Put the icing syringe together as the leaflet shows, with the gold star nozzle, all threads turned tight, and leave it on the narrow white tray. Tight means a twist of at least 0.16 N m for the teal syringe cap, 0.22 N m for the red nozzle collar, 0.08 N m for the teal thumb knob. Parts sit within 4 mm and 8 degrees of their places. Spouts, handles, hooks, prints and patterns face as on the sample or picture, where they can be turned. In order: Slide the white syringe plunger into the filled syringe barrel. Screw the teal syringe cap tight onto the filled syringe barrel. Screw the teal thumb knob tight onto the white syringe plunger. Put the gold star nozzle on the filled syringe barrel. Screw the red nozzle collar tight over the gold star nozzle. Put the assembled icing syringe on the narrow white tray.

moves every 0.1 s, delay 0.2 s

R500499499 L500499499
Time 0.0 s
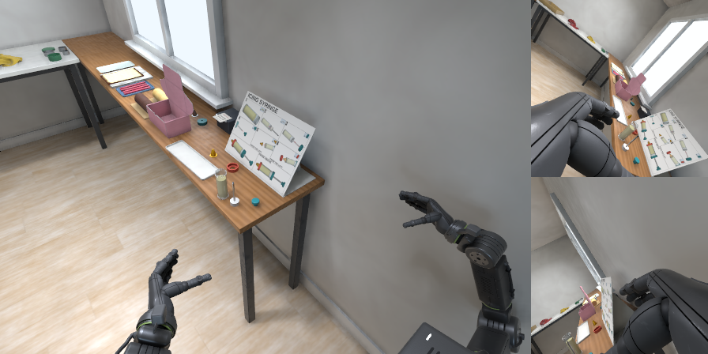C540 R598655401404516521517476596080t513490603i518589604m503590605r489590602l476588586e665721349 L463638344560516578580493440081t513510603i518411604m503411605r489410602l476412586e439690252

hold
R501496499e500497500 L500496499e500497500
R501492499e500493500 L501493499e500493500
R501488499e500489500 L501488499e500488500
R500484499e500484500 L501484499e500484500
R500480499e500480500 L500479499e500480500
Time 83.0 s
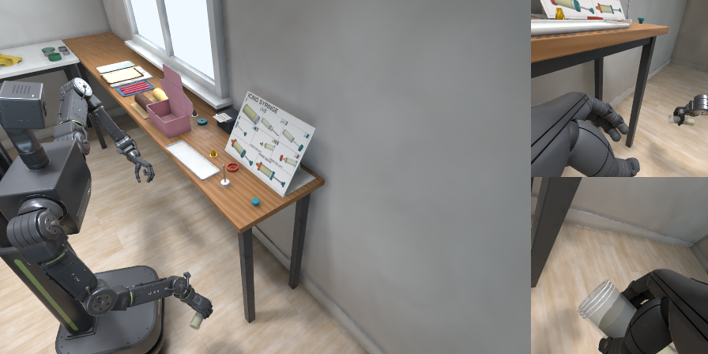C540 R435829417495600502597505475032t512517604i517562605m503562605r490563602l476563592e363743383 L359740528503571429400500495028t513481604i520441605m506441605r492466555l482467550e297647567

R500478500e501478501 L499478499e500479500
R500473499t502535487l502496500e500475500 L499474499e500474500
R500469499e499473498 L499469499e500470499
R499466499e498472497 L499466499e500467498
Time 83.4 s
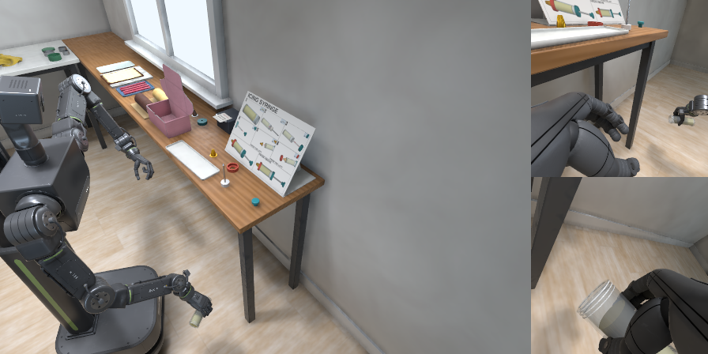C540 R435824417495600502597505475032t512517604i517562605m503562605r490563602l476563592e363738384 L359735528503571429400500495028t513481604i520441605m506441605r492466555l482467550e297643566

R499466500e499472497 L499466499e500467499
R499467500e499472498 L499468499e500469499
R500469500e500472499 L499470499e500471500
R500471499e500472500 L500471499e500472500
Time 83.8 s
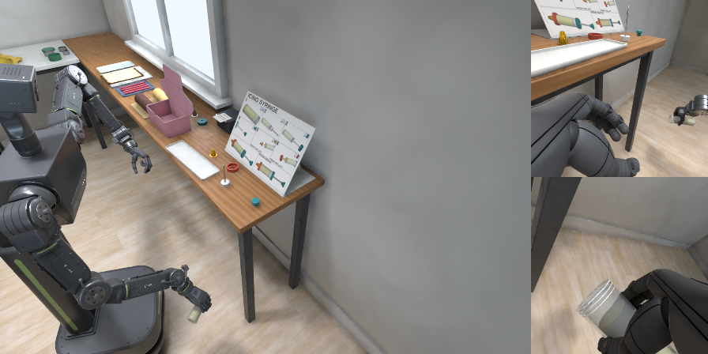C540 R435814417495600502597505475032t513517604i517562605m503562605r490562602l477562592e363730383 L359725528503571429400500495028t513481604i520441605m506441605r492466555l482467550e296633566

R500473499e501472501 L500472499e500473501
R500472499e501472501 L499472499e500473500
R500471499e501472500 L499471499e500472500
R499471499e500472500 L499471499e500472500
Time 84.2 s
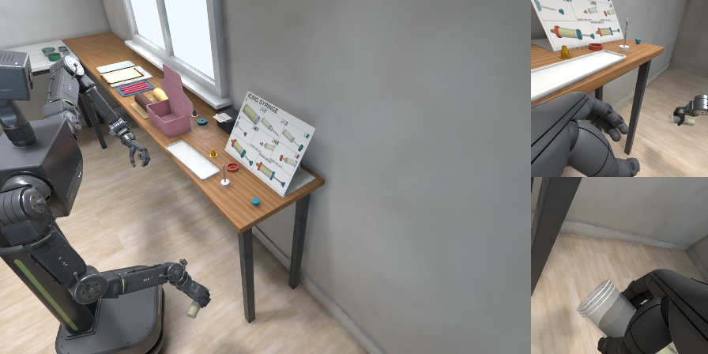C540 R435804417495600502597505475032t513517604i517562605m503562605r490562602l477562592e363721382 L359716528503571429400499495028t513481604i520441605m506441605r492466555l482467550e296623566

R499470499e500472500 L499470499e500471500
R499471499e500471500 L499471499e501472500
R500469500e501471500 L499470499e500471500
R500471500e501471501 L499471499e501472500
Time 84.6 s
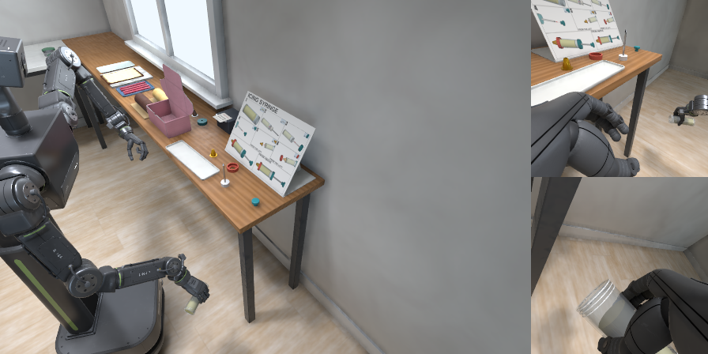C540 R435795417495600502597505475032t513517604i517562605m503562605r490562602l477562592e363712382 L359707528503571429400500495028t513481604i520441605m506441605r492466555l482467550e296614566

R500471500t500535487r501493498e501471501 L499472499e500473501
R499471499e500471501 L499471499e500472500
R499469499e500471500 L500470499e500471500
R499470499e500471500 L500470499e501471500
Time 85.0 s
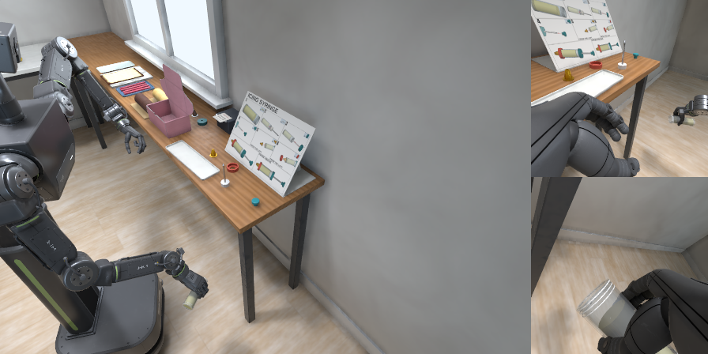C540 R435786417495600502597505475032t513517604i517562605m503562605r490562602l477562592e363702382 L359697528503571429400500495028t513481604i520441605m506441605r492466555l482467550e296605566

R500470499e501471500 L499470499e501471500
R500470499e501471500 L499470499e500471500
R500470499e501471500 L499470499e500471500
R499470499e500471500 L499470499e500471500
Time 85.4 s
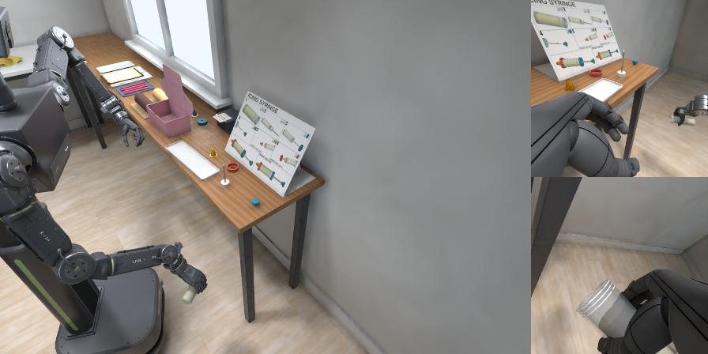C540 R435777417495600502597505475032t513517604i517562605m503561605r490562602l477562592e363693382 L359688528503571429400500495028t513481604i520441605m506441605r492466555l482467550e296596566

R499471499e500471501 L499471498e500472500
R499471499e501471501 L499472498e500473501
R500471500e501471501 L499471498e500472501
R500471500e501471501 L499471499e501472500
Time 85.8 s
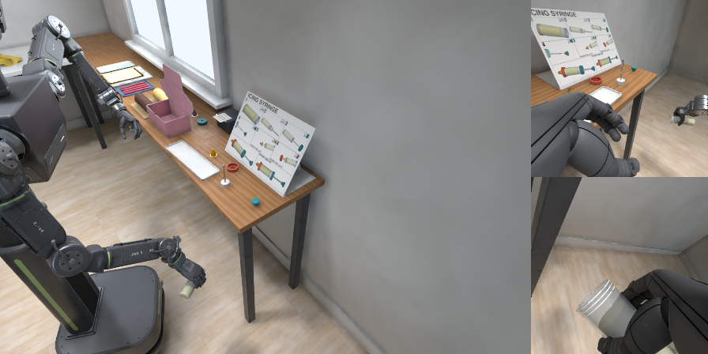C540 R435769417495600502597505475032t513517604i517562605m503561605r490562602l477562592e363684382 L359680529503571429400500495028t513481604i520441605m506441605r492466555l482467550e296586566

R500470500e500472500 L499470499e500471500
R499471499e500472500 L499472499e500473500
R499471499e500472500 L499471499e500472500
R499471499e500472500 L499472499e501473500
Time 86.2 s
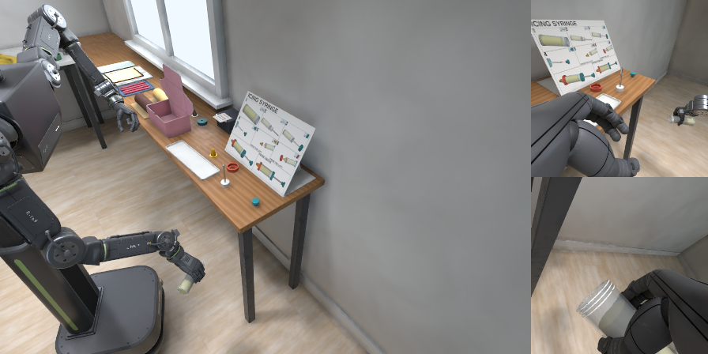C540 R435758417495600502597505475032t513517604i517562605m503561605r490562602l477562592e363674383 L359670528503571429400500495028t513481604i520441605m506441605r492466555l482467550e296577566

R499473499e501472502 L499473499e501474501
R500477499t499535487r501494499e503471504 L499477499e501478502
R500482499e503476504 L499482499e501483502
R500487499e502484503 L500487499e501488502
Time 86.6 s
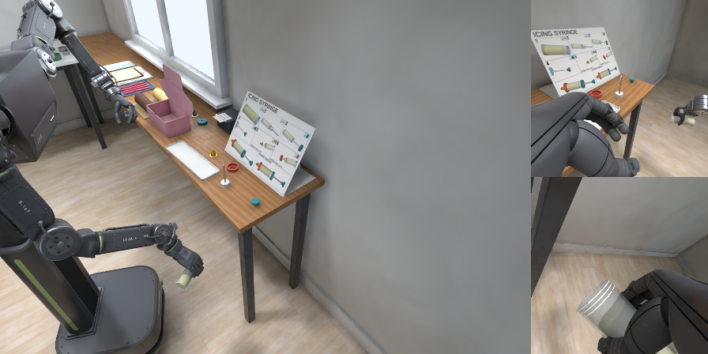C540 R435750417495600502597505475032t513517604i517562605m503561605r490562602l477562592e363665383 L359662529503571429400500495028t513481604i520441605m506441605r492466555l482467550e296568566

R499492499e500492501
Re500497500 L499495498
hold
hold
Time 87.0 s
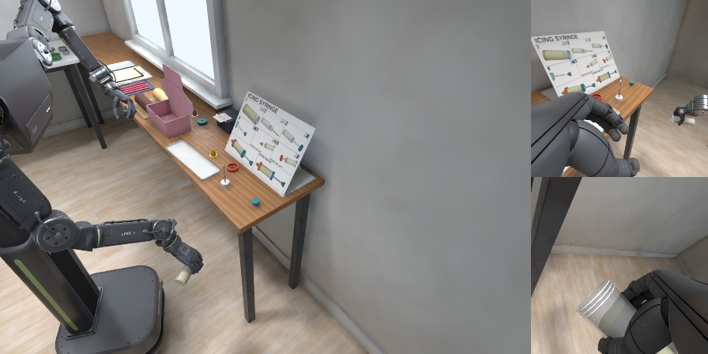C540 R435745417495600502597505475032t513517604i517562605m503561605r490562602l477562592e363659384 L359656529503571429400500495028t513481604i520441605m506441605r492466555l482467550e297564567

hold
hold
R498495502502500499500
R495490504505499499500
R492482509511498498500
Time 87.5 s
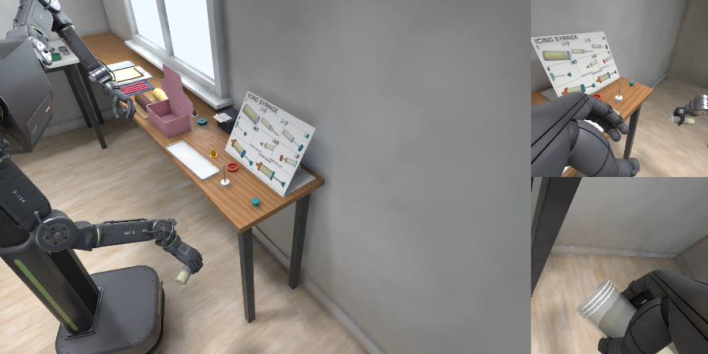C540 R435744417495600502597505475032t513517604i517562605m503561605r490562602l477562592e363659384 L359656528503571429400500495028t513481604i520441605m506441605r492466555l482467550e297563567

R489475513516497497500
R486468517521497496500
R484463520524496496500
R483461521525496496500
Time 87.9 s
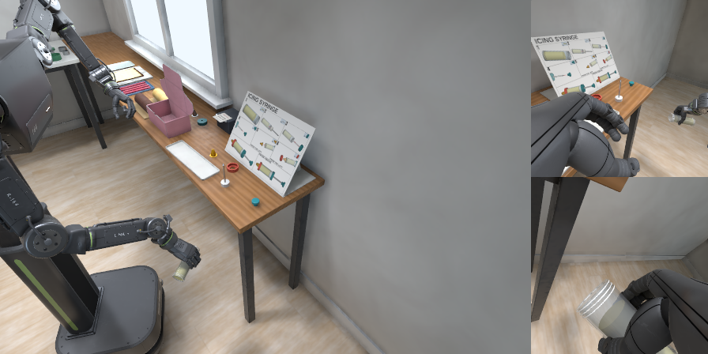C540 R433739421497599514597506477032t513517604i517562605m503561605r490562602l477562592e360659379 L359656528503571429400500495028t513481604i520441605m506441605r492466555l482467550e297563567

R482460522526495496500
R482461522526495496500e484492471
R482461522527495495500e486492473
R482462522527496496500
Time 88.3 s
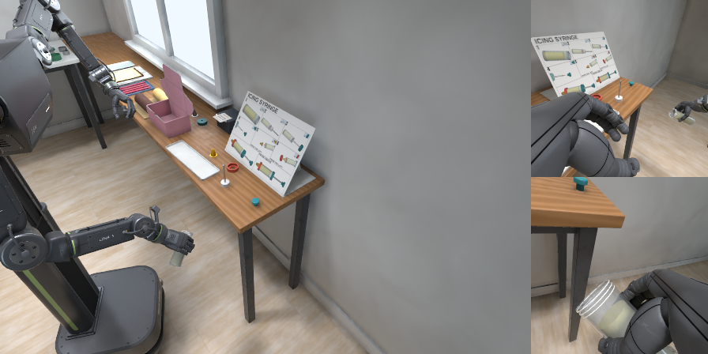C540 R428727428500592540598507484032t513517604i517562605m503561605r490562602l477562592e352658369 L359656528503571429400500495028t513481604i520441605m506441605r492466555l482467550e297563567

R482462522527496496500
R483462522527496496500
R483462522527495495500
R483462523527495495500
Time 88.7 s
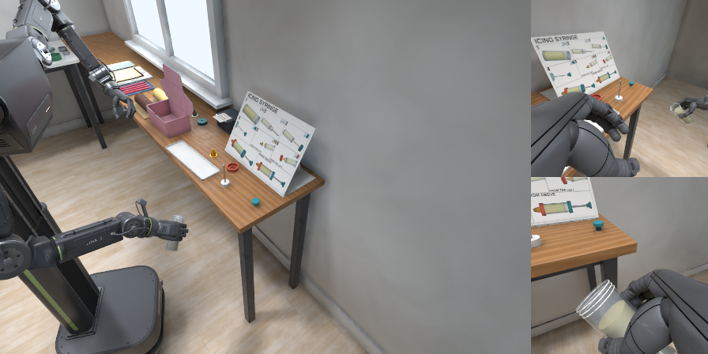C540 R422714437502576565599506490032t512517604i517562605m503561605r490562602l477562592e348656362 L359656528503571429400500495028t513481604i520441605m506441605r492466555l482467550e297563567

R483463523526495495500
R483463523526496496500
R483463524526496496500
R482463524527496496500
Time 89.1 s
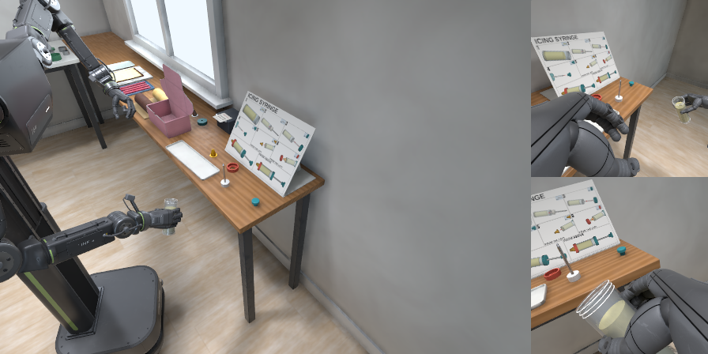C540 R418703444502557582600503496032t512517604i517562605m503561605r490562602l477562592e345654358 L359656528503571429400500495028t513481604i520441605m506441605r492466555l482467550e297563567

R483463523527495496500
R483466522525495496500
R486469520522496496500
R489475516518497497500
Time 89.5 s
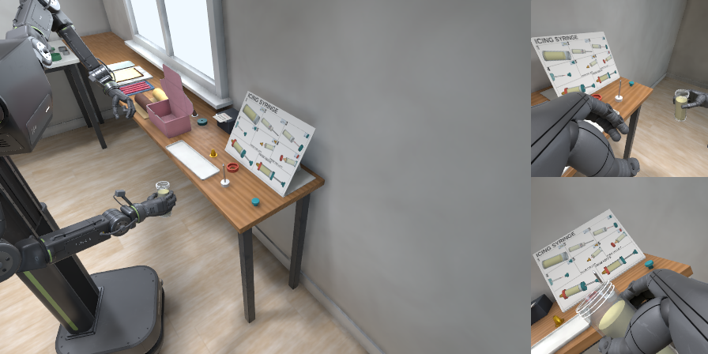C540 R412689454499527596600498502032t512517604i517562605m503561605r490562602l477562592e344654357 L359656528503571429400500495028t513481604i520441605m506441605r492466555l482467550e297563567

R492482511513498498500
R495489506508499498500
R497494502504499499500
R498497500
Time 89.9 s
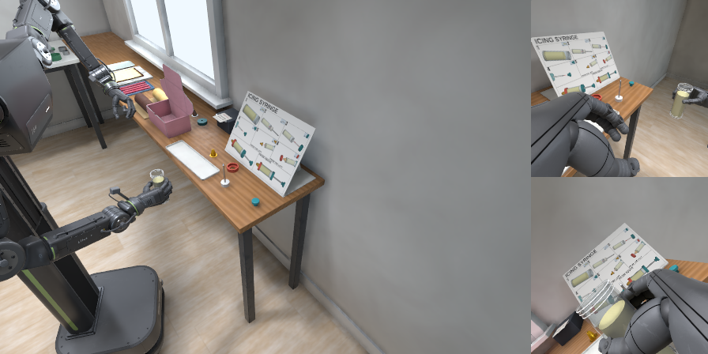C540 R408681459496509600600494504032t512517604i517562605m503561605r490562602l477562592e345655359 L359656528503571429400500495028t513481604i520441605m506441605r492466555l482467550e297563566

hold
hold
hold
hold
hold
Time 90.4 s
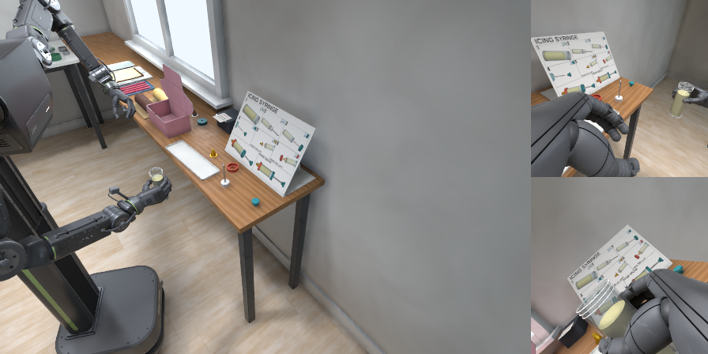C540 R408680460496507600600493505032t512517604i517562605m503561605r490562602l477562592e345655359 L359656528503571429400500495028t513481604i520441605m506441605r492466555l482467550e297563566

R499500498
hold
hold
Rt501535487m500489496r500494498l501497500
R499499499
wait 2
B506500501
B516499502
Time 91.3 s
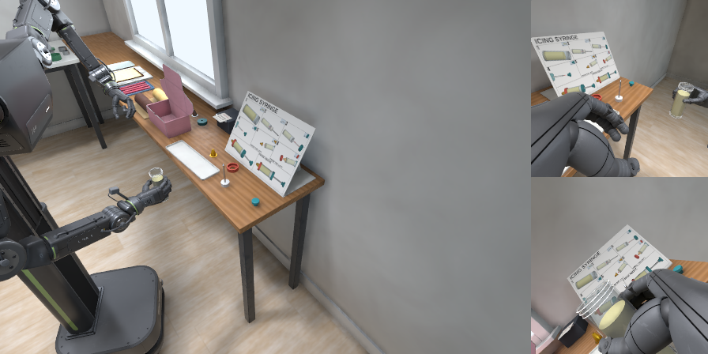C540 R408680460496507600600493505032t512517604i517562605m503561605r490562602l476562592e345655359 L359656528503571429400500495028t513481604i520441605m506441605r492466555l482467550e297563566

B529499504
B539499505
B548498506
B555498506
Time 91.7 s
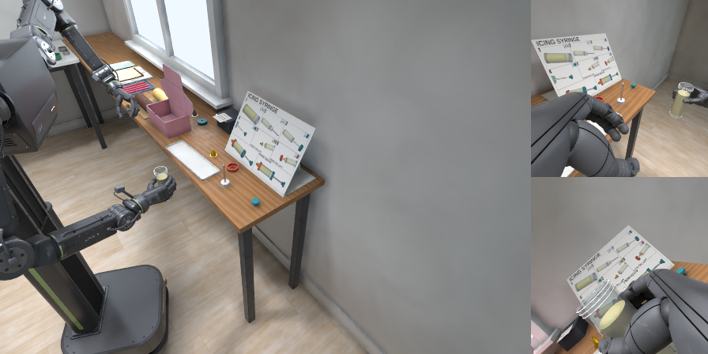C540 R414679461495506600600493505032t512517604i517562605m503561605r490562602l476562592e351655360 L364655530504571429400500494028t513481604i520441605m506441605r492466555l482467550e302563567

L501500499 B560498507
B561498508
B560498508
B557498507
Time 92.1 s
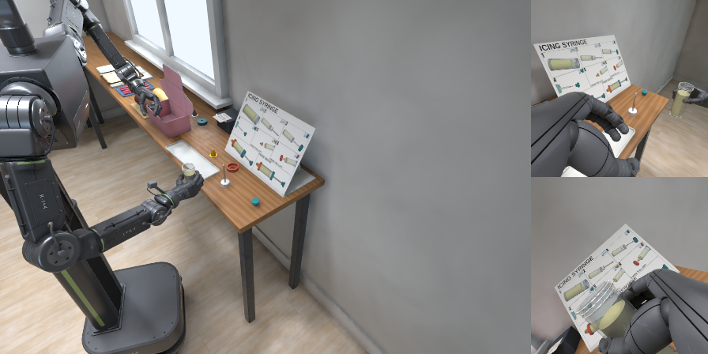C540 R437680468493507600600493507032t512517604i517562605m503561605r490562602l476562592e374655365 L387656536505571429400500492028t513481604i520441605m506441605r492466555l482467550e321563572

B551498506
B543498506
B533499505
R496498498 B522500503
